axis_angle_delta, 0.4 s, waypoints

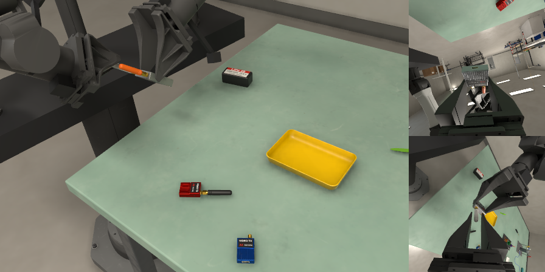R 374 -98 232, 7 76 -65, 58 50 64, 20. L 396 -34 184, 16 -92 -36, 97 9 20, 45. Camera 957 -336 566, -61 44 -66, 64 76 -9

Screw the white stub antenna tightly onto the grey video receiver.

right position: -0.2 -0.1 -0.4; rotation: -0.06 -0.76 0.65 46.7; gripper: 2.0
left position: -0.1 0.0 0.0; rotation: 0.02 0.41 -0.91 0.9; gripper: 3.6
